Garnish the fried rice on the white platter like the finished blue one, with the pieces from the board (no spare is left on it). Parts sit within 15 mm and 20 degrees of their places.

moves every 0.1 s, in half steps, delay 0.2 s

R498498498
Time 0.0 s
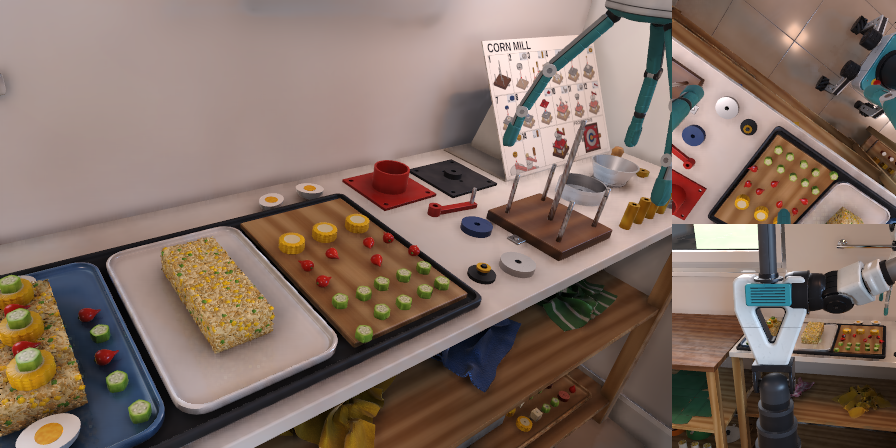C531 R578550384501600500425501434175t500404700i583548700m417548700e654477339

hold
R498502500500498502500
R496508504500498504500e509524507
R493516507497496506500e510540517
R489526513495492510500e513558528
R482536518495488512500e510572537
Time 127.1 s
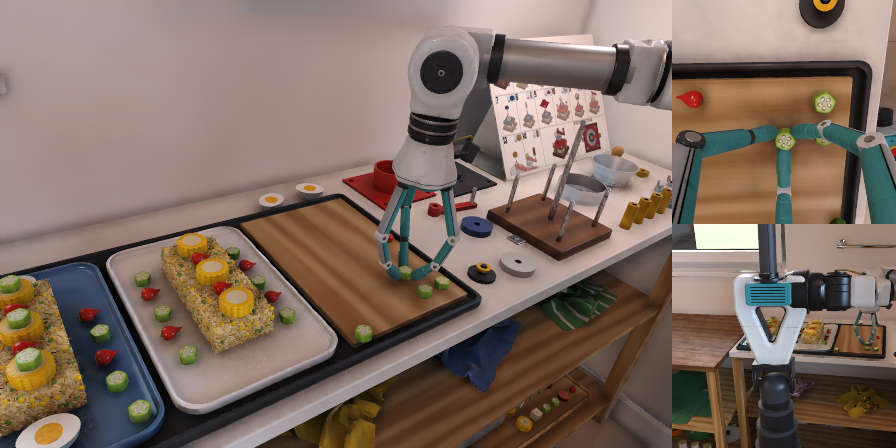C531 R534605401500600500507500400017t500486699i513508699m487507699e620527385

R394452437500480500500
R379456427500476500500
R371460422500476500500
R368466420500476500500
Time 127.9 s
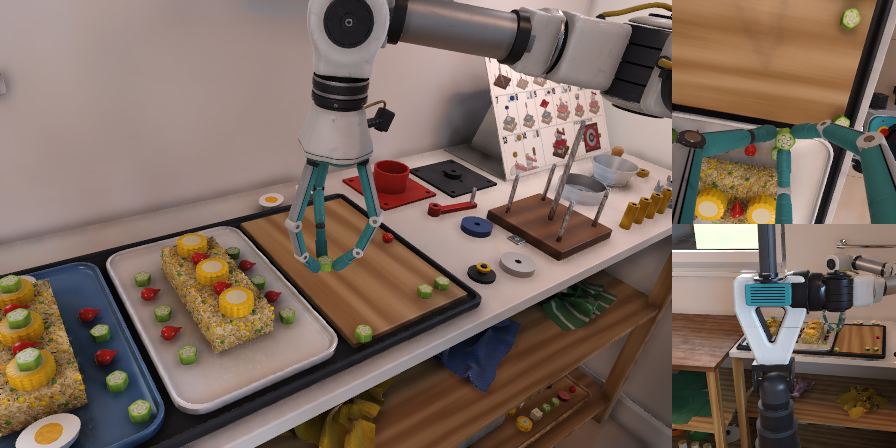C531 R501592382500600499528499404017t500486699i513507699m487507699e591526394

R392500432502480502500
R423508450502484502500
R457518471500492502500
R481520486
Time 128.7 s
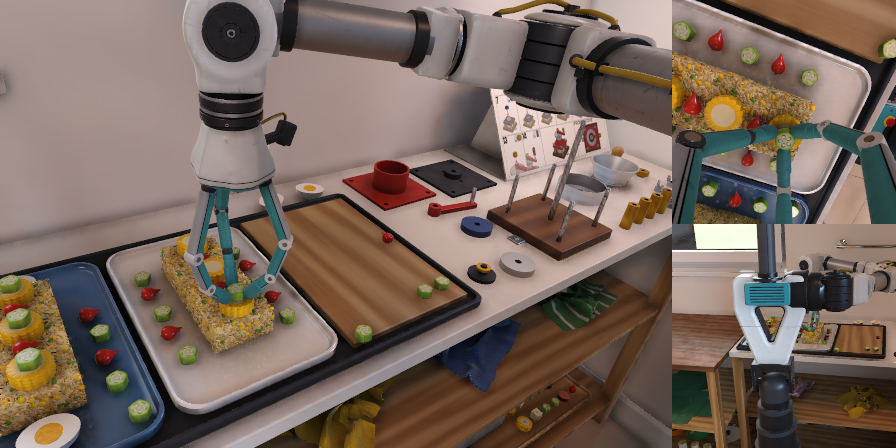C531 R478594369500600500542500409017t500486699i513507699m487507699e562527394

hold
Rt500501500i498499499m502499499
R500498496i499499500m501500500
Rt500499500i501500500m499500500
Rt500499500i501501500m499501500
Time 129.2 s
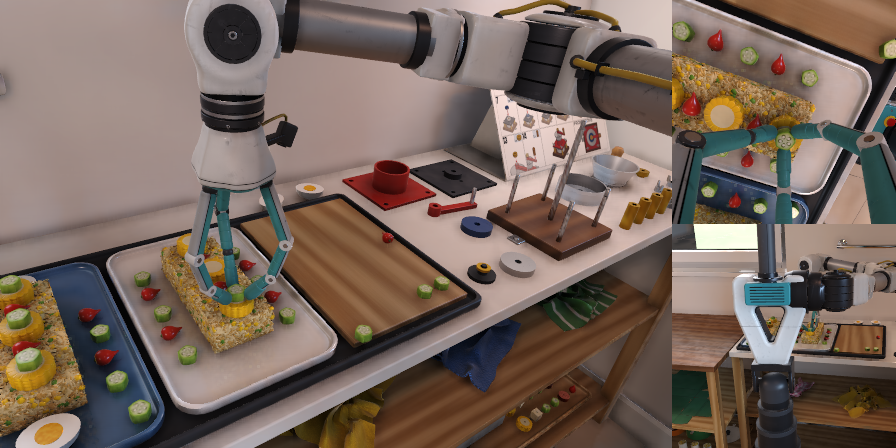C531 R478594369500600500542500409017t500486699i513507699m487507699e563528394

Rt500498500i502501500m498501500
Rt500497500i502502500m498502500
Rt500496500i504502500m496502500
Ri503502500m497502500
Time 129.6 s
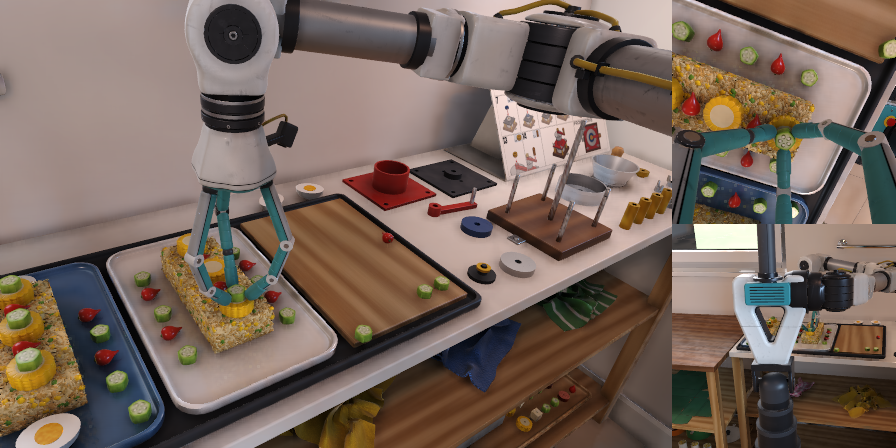C531 R478594369500600500542500409020t500484699i514508699m486508699e563528394

Rm498501500
hold
R500494498
R500474498
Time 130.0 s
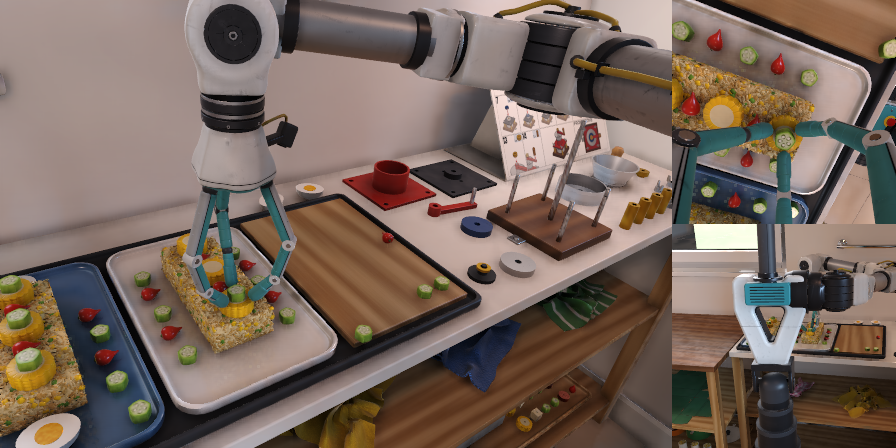C531 R478594368500600500542500409027t500480699i518510699m482510700e563528394

R504454500
R533452510
R570466523t500499500
R608484540500502500500
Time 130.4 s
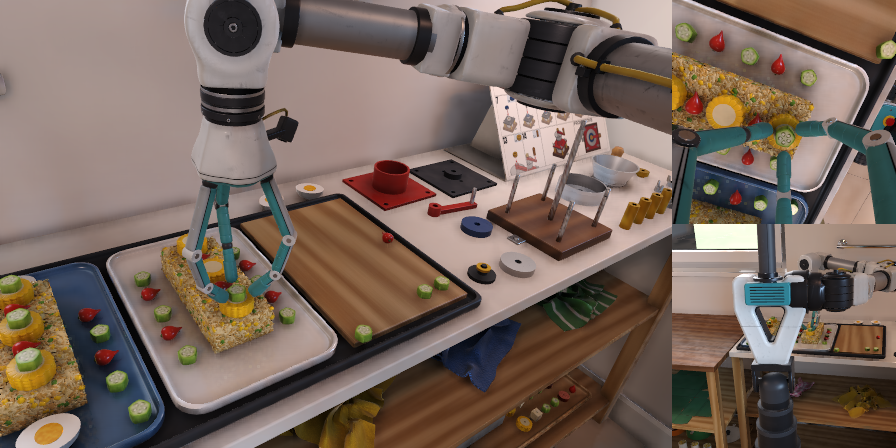C531 R478592369500600500542500409028t500480699i518510699m482510700e563527394

R633496550
R645506554
R649514554500502498500
R649522554500504498500
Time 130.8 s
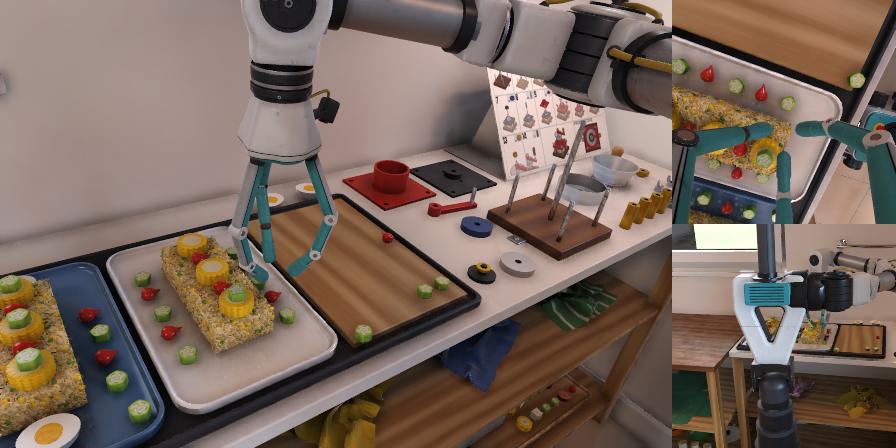C531 R492588374500600500541500409028t500479699i518510699m482510700e578525395

R649526554e663492461
R647532554e660490450
R643536551500502500500e649490441
R624538543500502500500e625490443
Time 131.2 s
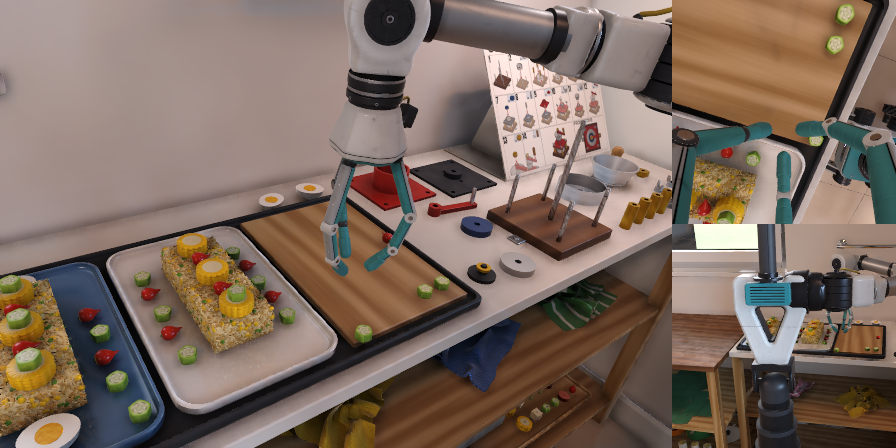C531 R515591383500600500540500408028t500479699i518510699m482510700e603525392

R599534535
R564524521
hold
hold
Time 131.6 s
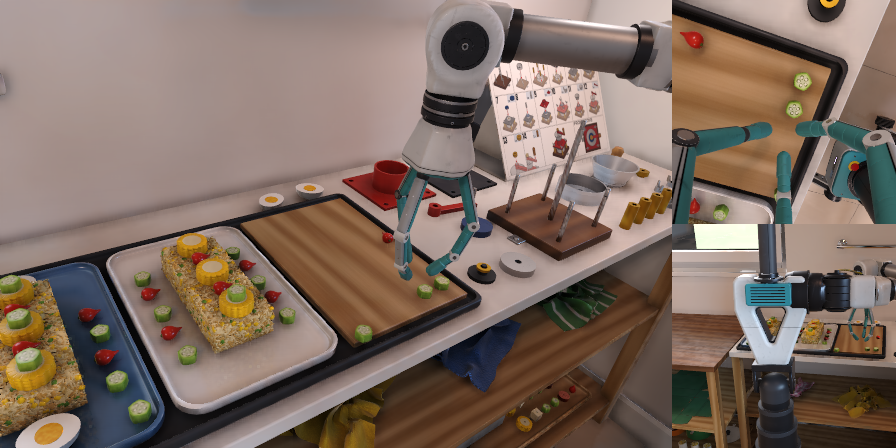C531 R536597391500600500539500408028t500479699i518510699m482510700e624523383

hold
hold
R498522498
R498544498500498500500
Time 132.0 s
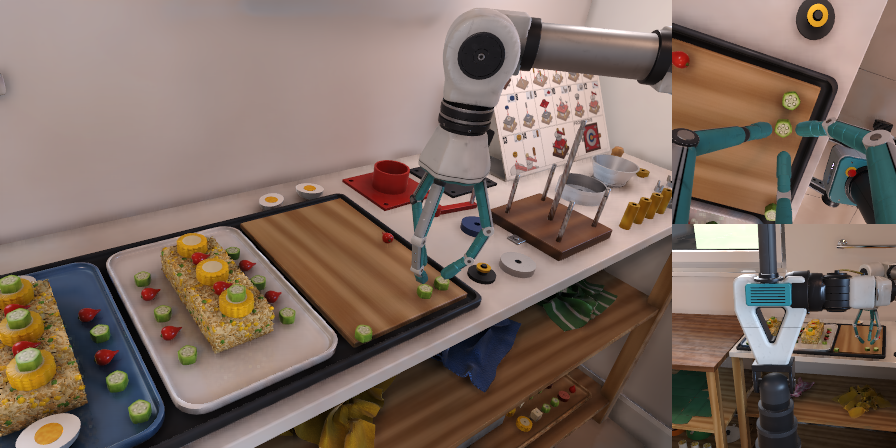C531 R540599392500600500539500408028t500479699i518510699m482510700e628523381

R498552496
R500542496
R500522498
R500510498
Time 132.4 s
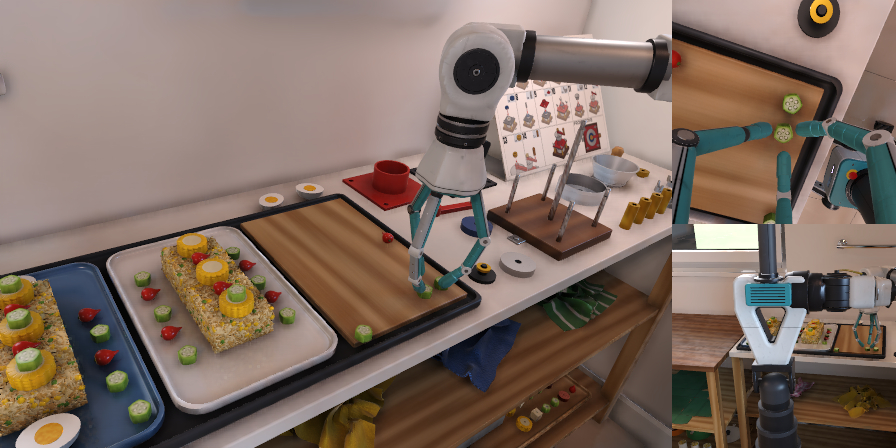C531 R540604392500600499539499408028t500479699i518510699m482510700e628524381

hold
hold
hold
Rt500504500i497498500m503498500
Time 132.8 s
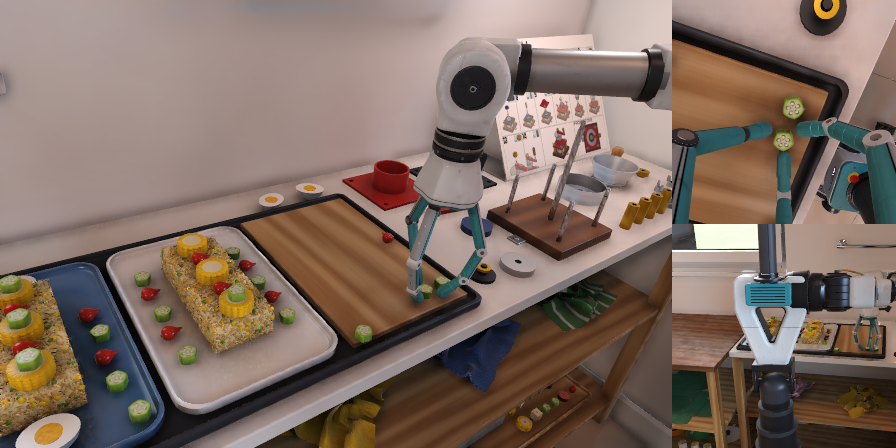C531 R540607392500600500540500408028t500479699i518510699m482510699e627525381

Rt500505500i496498500m504498500
Ri496498500m504498500
Rt500505500i496498500m504498500
Rt500501500i499499500m502499500
Rt500502499i497498499m504498499
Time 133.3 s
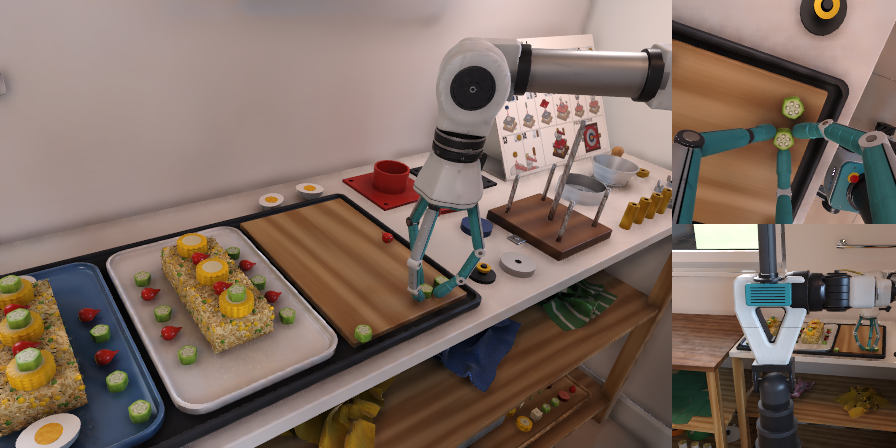C531 R540607392500600500540500408020t500484699i514508699m486508699e627525381

R500492496t500503499i496498499m505497499
R500470496m504497499
R488450495500498500500
R453440491500494500500
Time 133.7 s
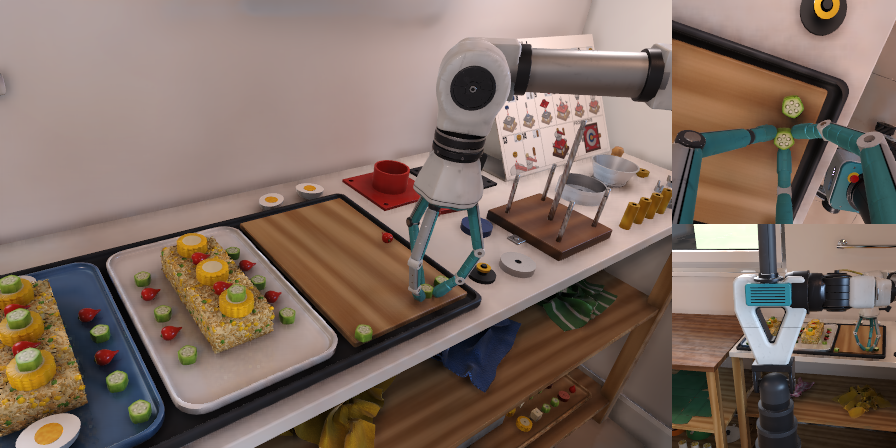C531 R540607392500600500540500408017t500485699i513507699m487508700e628525381

R413444485500486500500
R373452481500480498500
R348456476502476498500
R334460472502476500500e338504553
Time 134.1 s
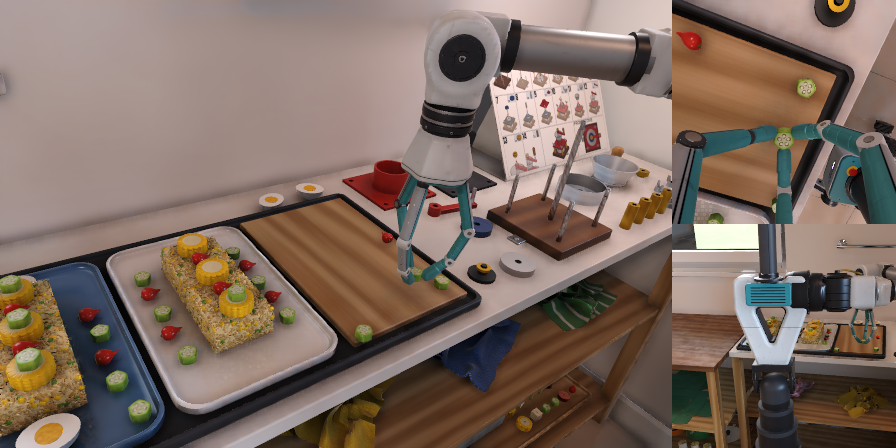C531 R533599391500600499543500410017t500485699i513507699m487508700e623524384

R328464472502476500500e333500543
R328470472500474500500e330496530
R328478472500474500500
R326484472500474500500
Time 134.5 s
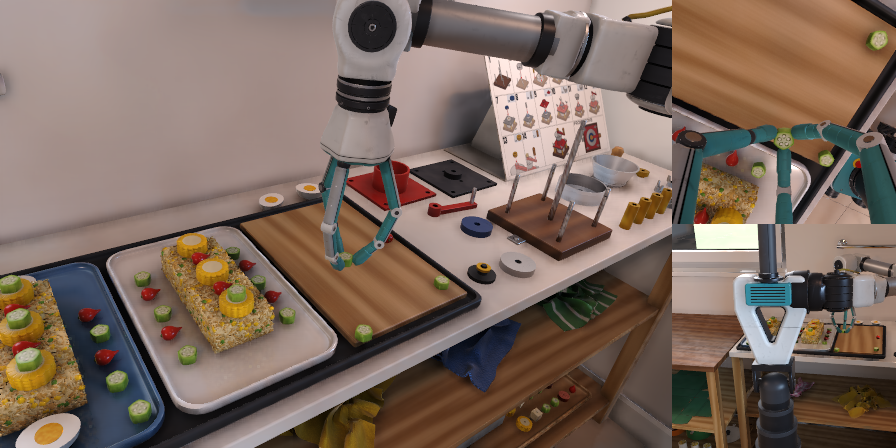C531 R507593388500600500555500416017t500485699i513507699m487508700e598526393

R334490472502476502500
R356498475502478502500
R387504480502484502500
R431514487502490502500
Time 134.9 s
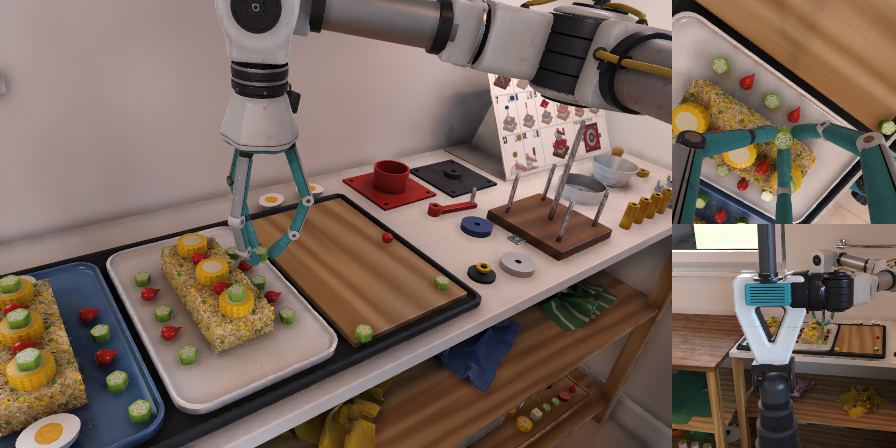C531 R480591384501600499566499425017t500485699i513507699m487507700e570525395

R467520492
R490518497
hold
hold
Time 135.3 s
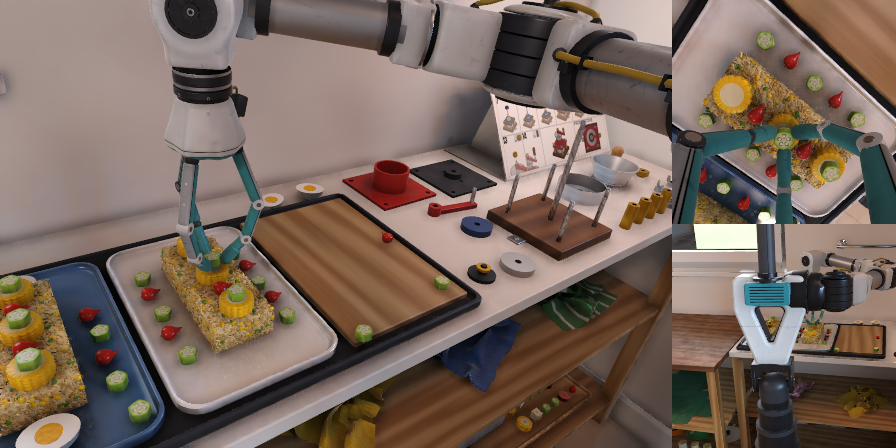C531 R468593382501600500570499429017t500485699i513507699m487507700e556526393

hold
Ri498498499
Rt500501500i499499500m502499500
Rt500499500i500501500m499500500
Rt500499500i501501500m499501500
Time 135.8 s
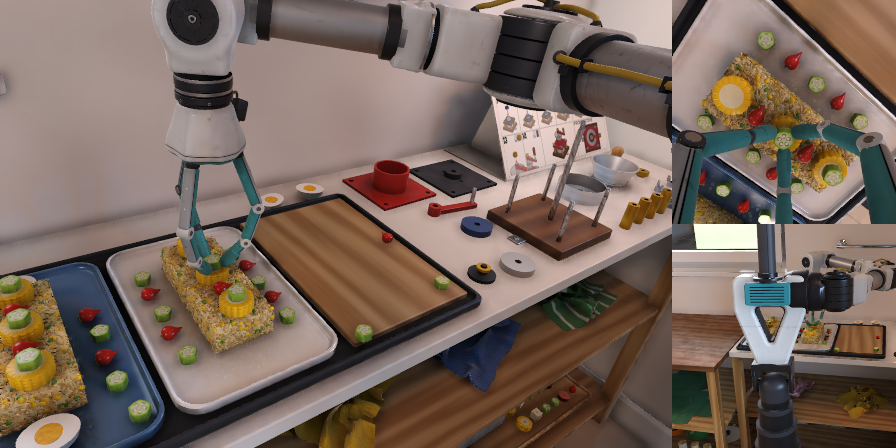C531 R468594383500600500570500429017t500485699i513507699m487507700e556527393

Rt500498500i502501500m498501500
Rt500498500i502501500m498502500
Rt500496500i504502500m496503500
Rm495503500
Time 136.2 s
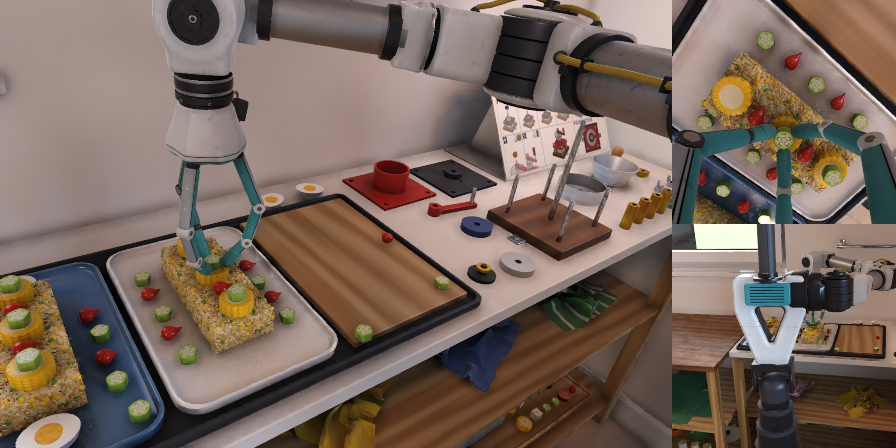C531 R468594383500600500570500429019t500484699i514508700m486508700e556527393

Rm495502500
Rm496502500
hold
R500480496m501500500
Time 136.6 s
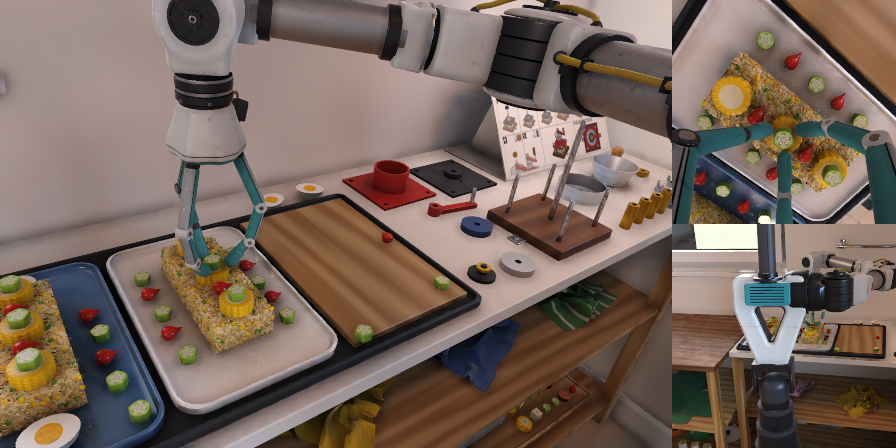C531 R468594383500600500570500429028t500480700i518510700m482511699e556527393

R500458496m502499500
R526450503t500499500
R561460510
R605478519500498500500
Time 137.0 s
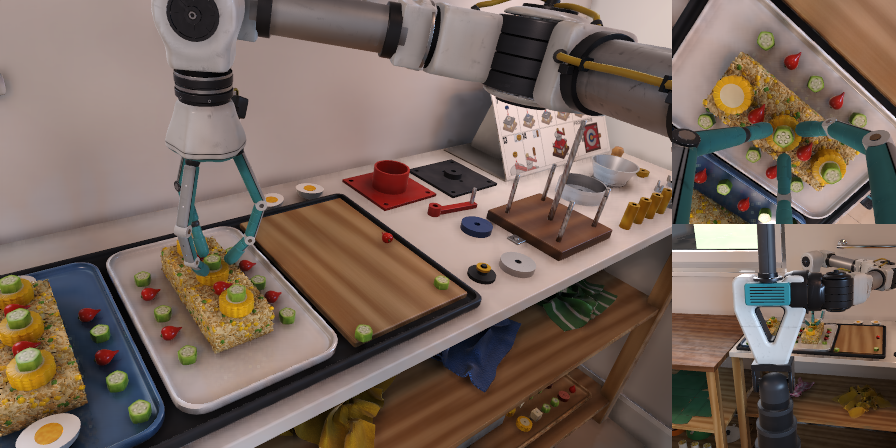C531 R468592382500600500570500429029t500480700i518510700m481511699e556526393

R634492524
R652500526
R658506527
R660512527
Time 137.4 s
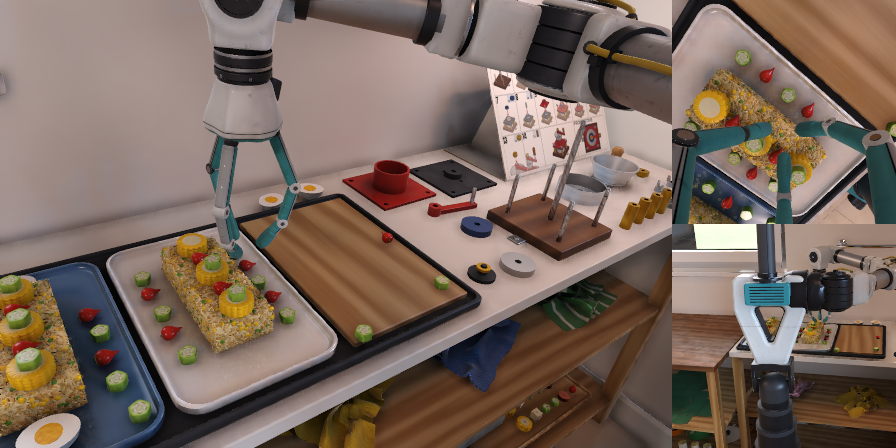C531 R481588385500600500571500429029t500479700i518510700m482511699e569524395

R658516527498498498500
R658520527e663496465
R658524529e660490454
R658528527500498500500
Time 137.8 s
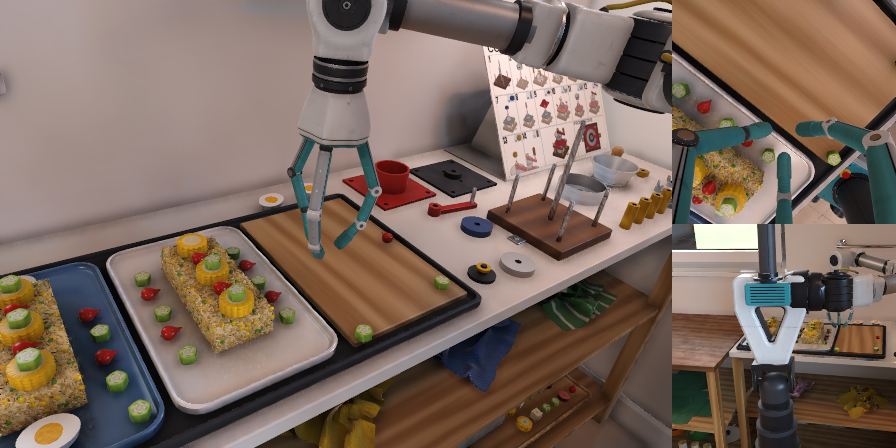C531 R506590390500600500571501430029t500479700i518510700m482511699e595525394

R654532526500498500500
R638534523
R617532520
R579524514
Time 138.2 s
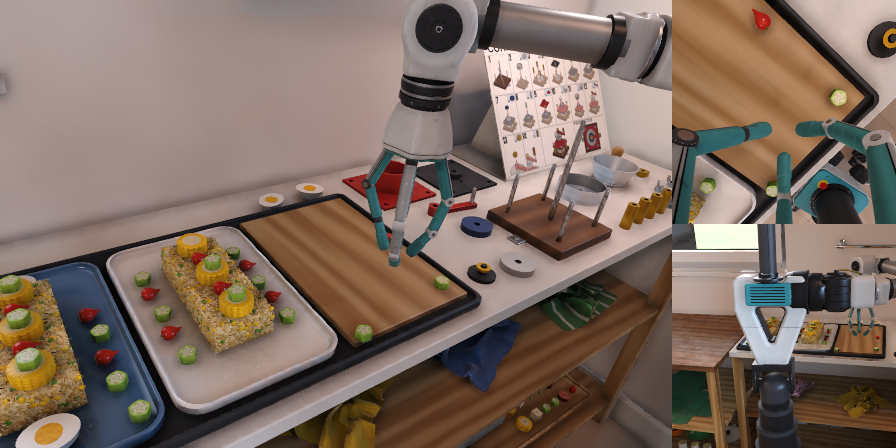C531 R531594395499600500572500430029t500479700i518510700m482511699e620523385

R544512507
hold
hold
hold
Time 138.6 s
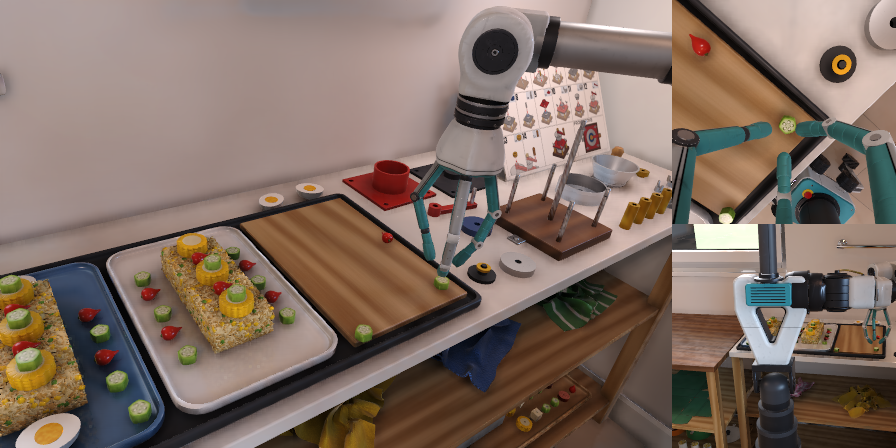C531 R547599398500600500572500431029t500479700i518510700m482511699e633522378

R500522498
R500542498
R500552498
R500542498
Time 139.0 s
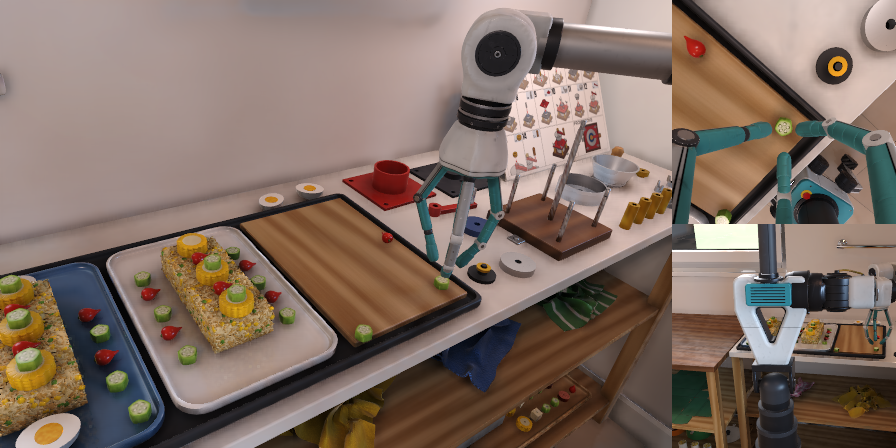C531 R547599398500600500572500431029t500479700i518510700m482511699e633522377

hold
hold
hold
hold
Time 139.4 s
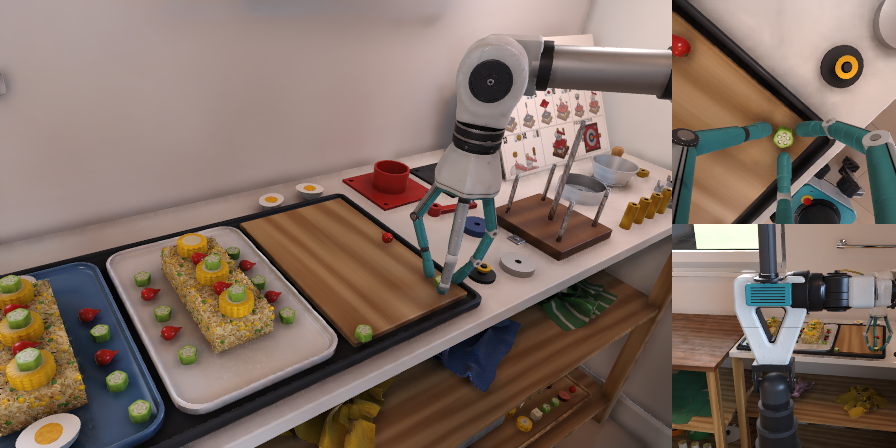C531 R547607398500600500572500431029t500479700i518510700m482511699e633523378

hold
Rt500505500i496497500m504497500
R498498498
Rt500505500i495498500m504498500
Rt500505500i496498500m504498500
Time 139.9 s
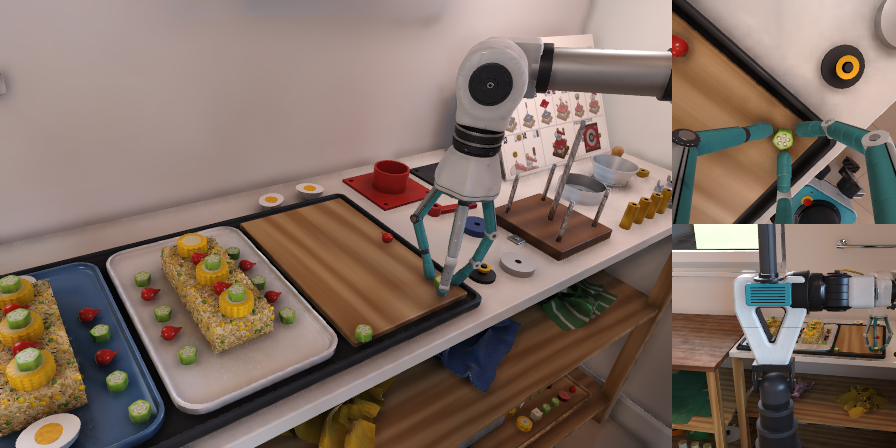C531 R547607398500600500572500431025t500482700i516509700m483509699e633524378

Rt500503499i496498499m504498499
hold
R500486496
R500464496
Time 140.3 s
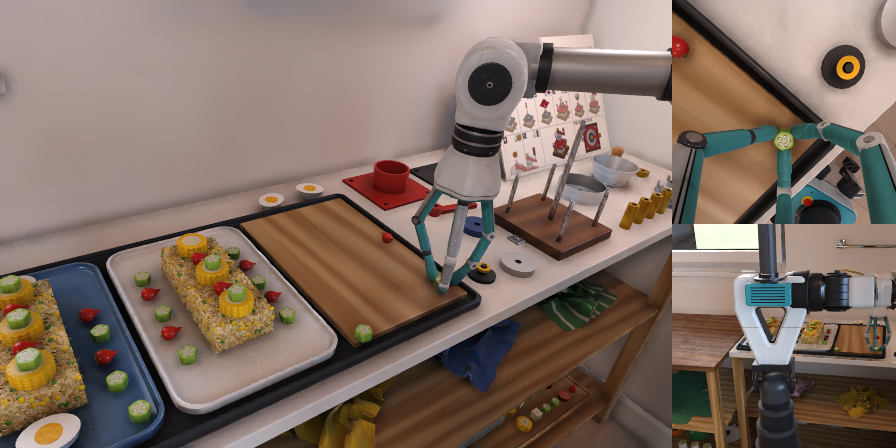C531 R547607398500600500572500431017t500485699i513508700m487508700e633524378

R478446496
R440444496500498500500
R394450497500496500500e412508553
R358458495500492498500e376510567
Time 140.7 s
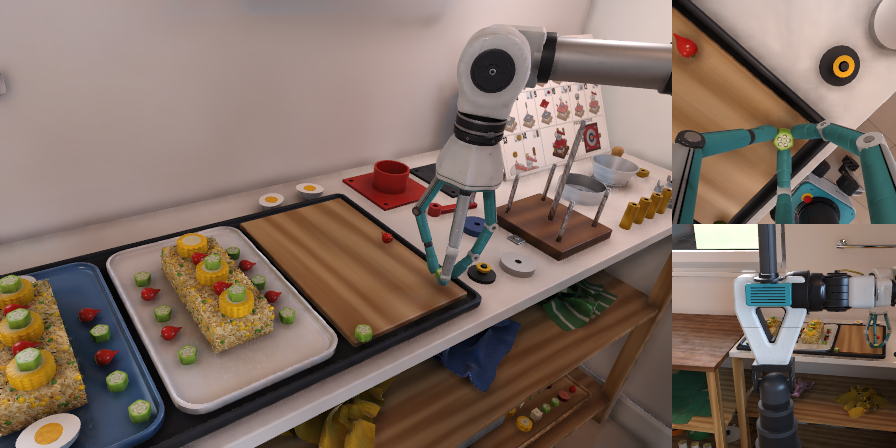C531 R546602398500600500572500431017t500485699i513507699m487508699e633523378

R338460495500492498500e350508569
R328464492502490498500
R324468493502492500500
R320472493502492502500
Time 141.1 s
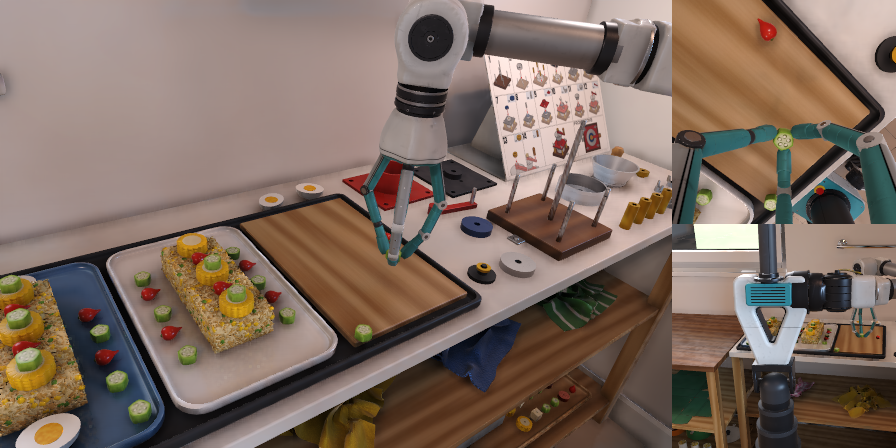C531 R525596398501600499575499433017t500485699i513507699m487508699e615524387

R322476493502492502500
R320480493502490502500
R322486491502490500500
R322492491502490500500
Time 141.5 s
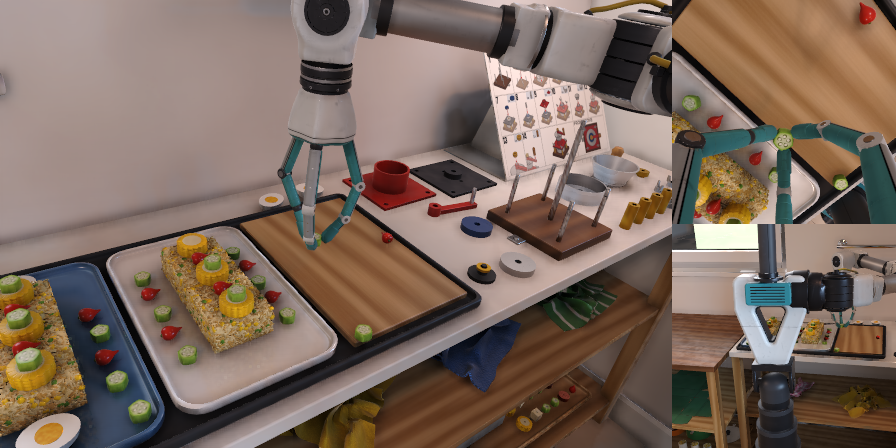C531 R496592397500600500578499437017t500485699i513507699m487508699e588525394

R334498491502492500500
R358500493502494502500
R398506495502496502500
R442516496
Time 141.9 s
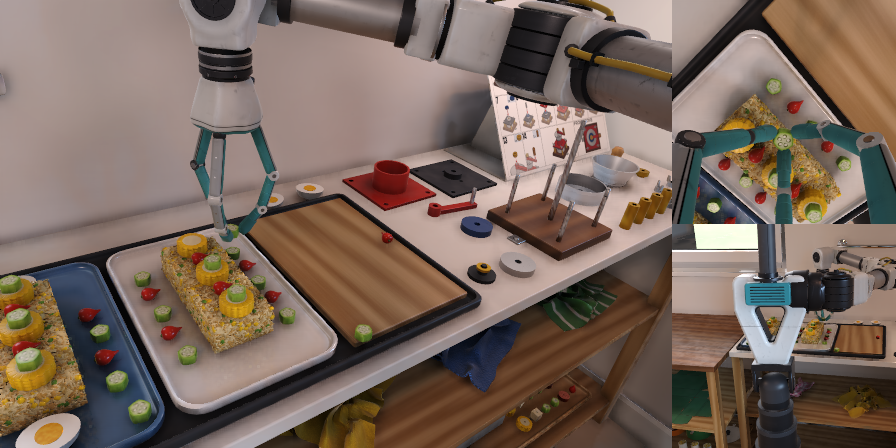C531 R469591397501600500581499441017t500485699i513507699m487508699e559525393

R476520497
hold
hold
hold
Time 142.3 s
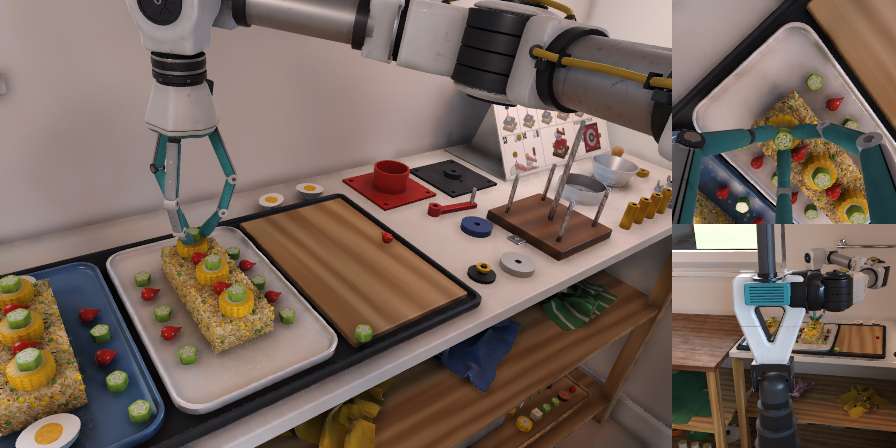C531 R459594396501600500582499442017t500485699i513507699m487508699e547526390

hold
Rt500501500i498498499m502499499
Ri499499500m501500500
Rt500499500i501500500m499500500
Rt500499500i501501500m499501500
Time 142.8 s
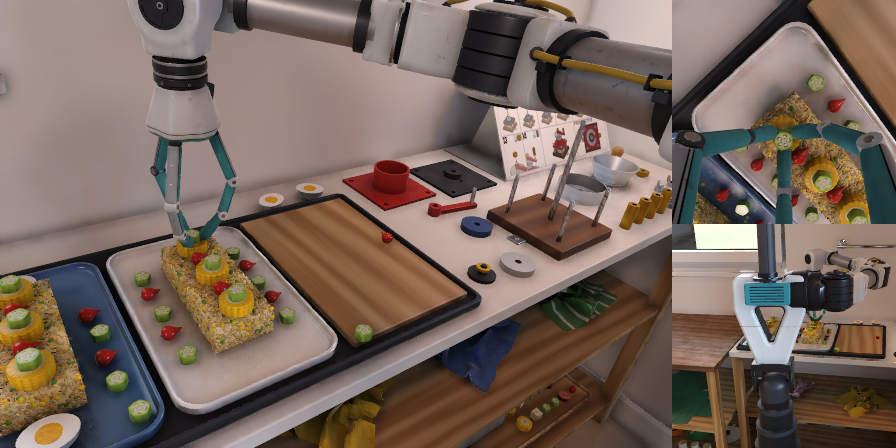C531 R459594397500600500582500442017t500485699i513507699m487508699e547526390

Rt500498500i502502500m498501500
Rt500497500i502502500m497501500
Rt500494500i506503500m495503500
Rt500489500i510506500m491505500
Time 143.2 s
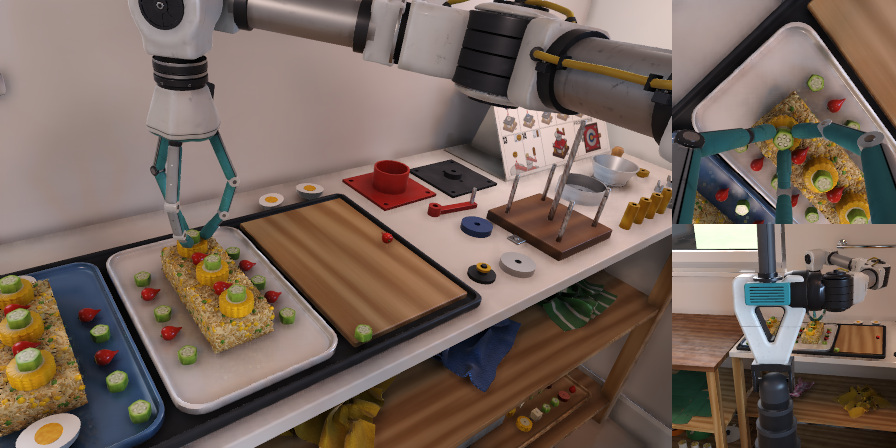C531 R459594397500600500582500442020t500484699i514508700m486508699e547526390

Rt500485500i513508500m487508500
Rt500489500i510506500m490506500
hold
hold
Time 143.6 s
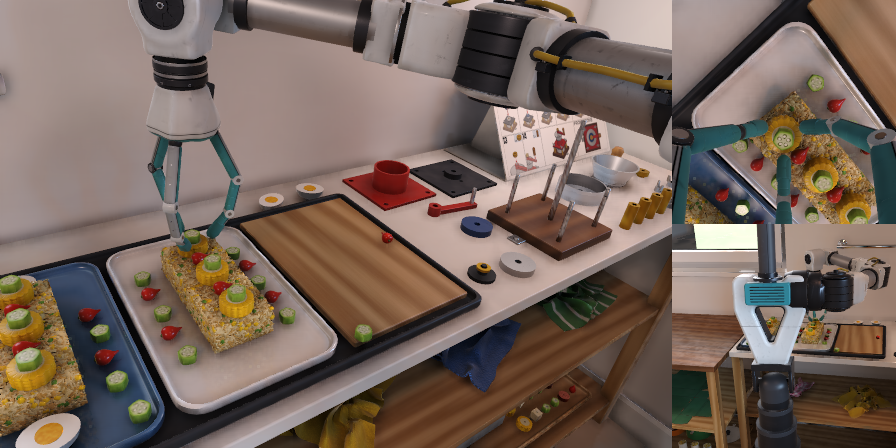C531 R459594397500600500582500442048t500469699i526515700m474515700e547526390

R498494498
R498474498
R504454502
R524454525
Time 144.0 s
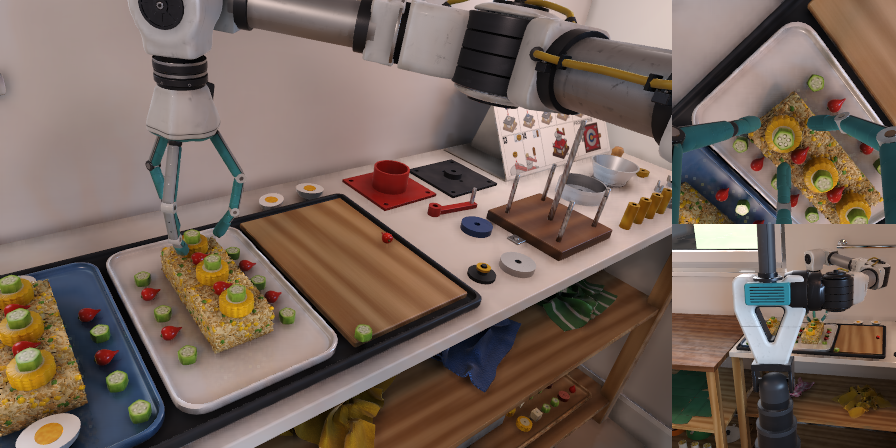C531 R459594397500600500582500442055t500466699i529517700m471517699e547526390

R550470556502502502500
R573490590
R587502614504504502500
R591510626504504502500
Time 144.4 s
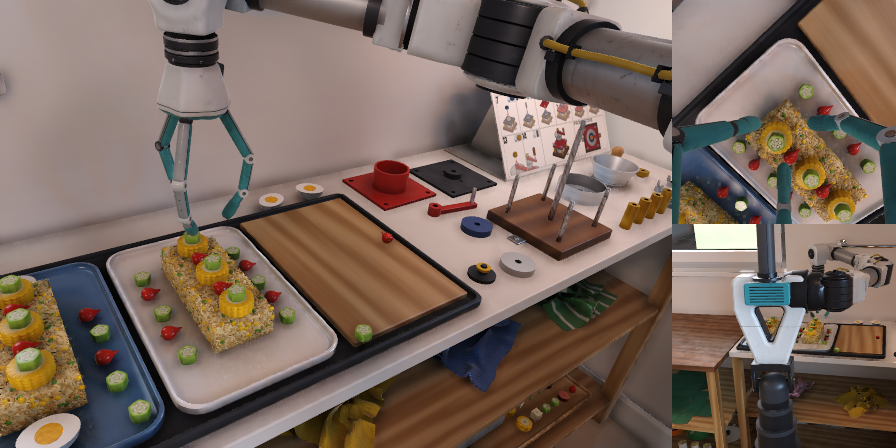C531 R463588402500600501581501442055t500466699i529517700m471517699e550523391

R589518632506504503500
R584524636506504503500
R578530637506504503500
R574536639506504503500
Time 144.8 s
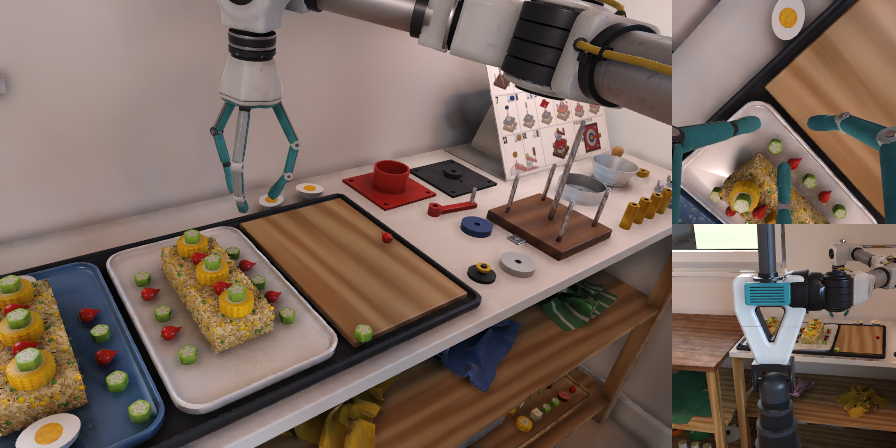C531 R476590422498600502580503440055t500466699i529517700m471517699e562523394

R570540642506504503500
R564542641506504503500
R558542641506504503500
R548540622506504503500
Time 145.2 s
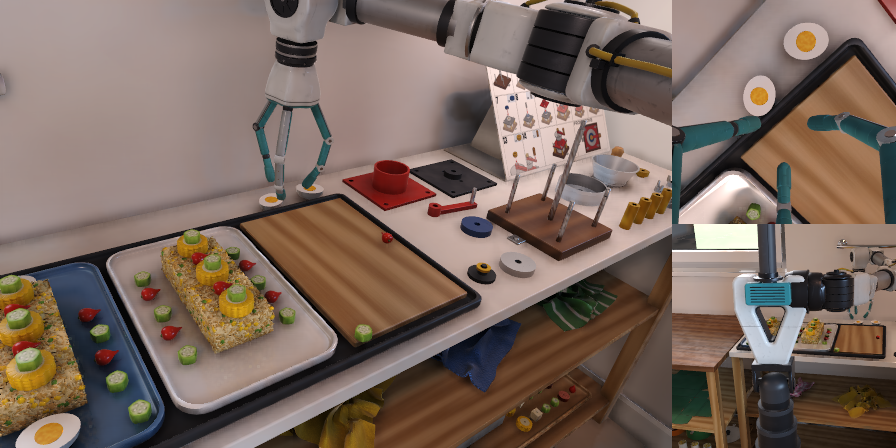C531 R488597445497600504579505438055t500466699i529517700m471517699e567525394

R538532599
R524520561
R513508532
R505500509504500500500
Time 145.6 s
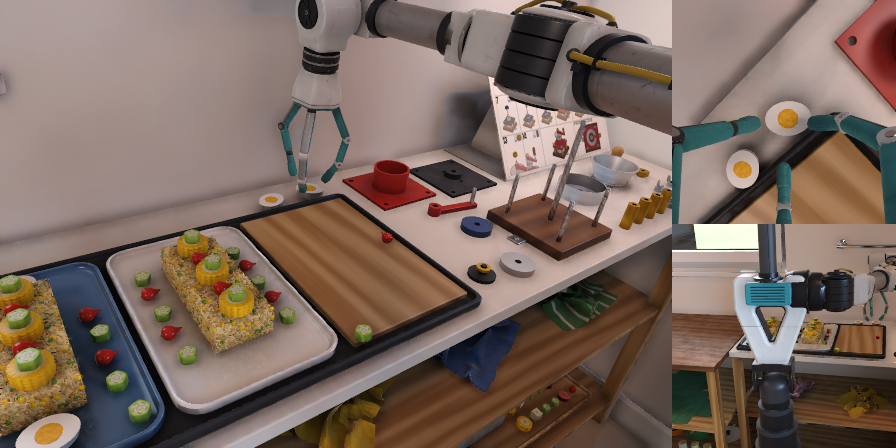C531 R496604465495600506577507437055t500466699i529517700m471517699e558526393

hold
hold
R500498496
R500504496
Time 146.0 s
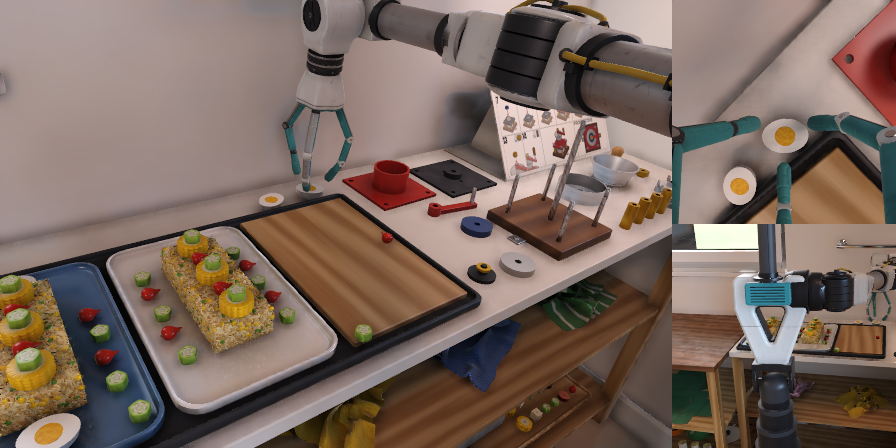C531 R496604467495600507577508437055t500466699i529517700m471517699e558527393

R500516496
R503526494
R501528494
R500522496
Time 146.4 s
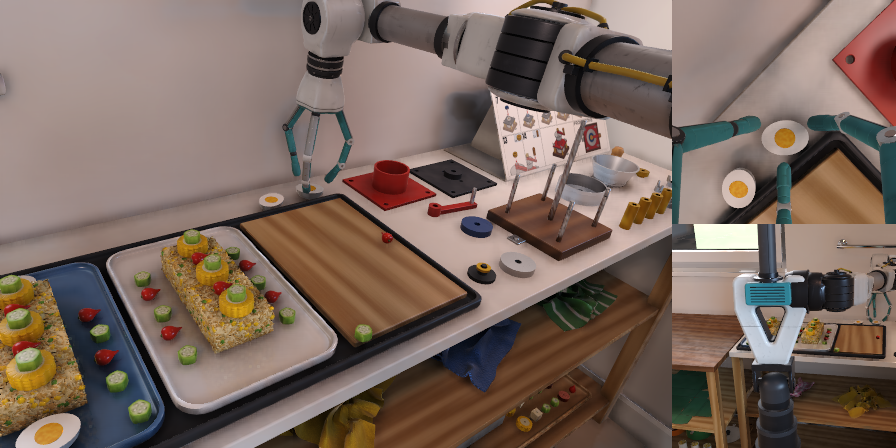C531 R496606467495600507577508437055t500466699i529517700m471517699e558527393

R500512496
hold
hold
hold
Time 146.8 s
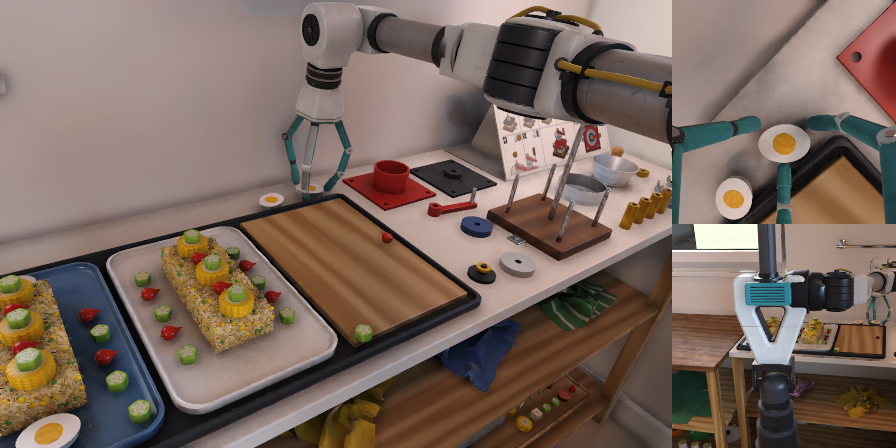C531 R496610467495600507577508437055t500466699i529517700m471517699e557529392

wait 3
R503494494
hold
hold
R501496494
hold
